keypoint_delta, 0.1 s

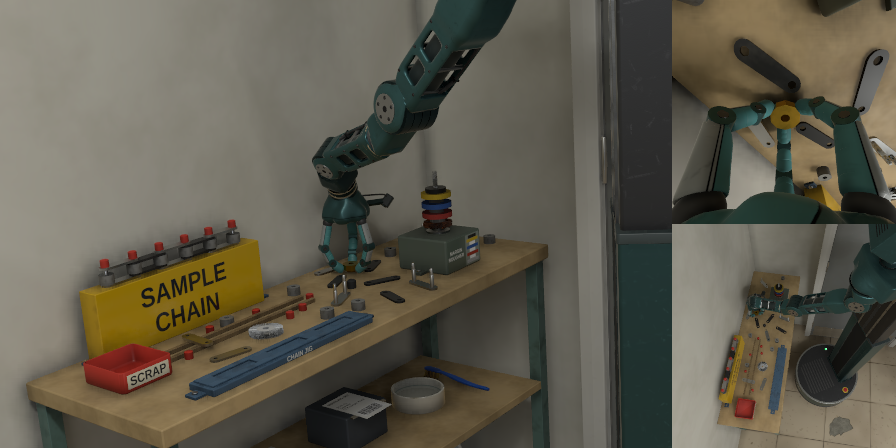R -18 553 1972, 0 100 0, -21 0 -98, 28, tips 0 -22 152, 21 12 152, -18 11 152. Base. Camera 571, -2 23 97, 100 8 0

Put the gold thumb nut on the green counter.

R501503499497500487503500516t500503499i495498498m504498499 B500500500
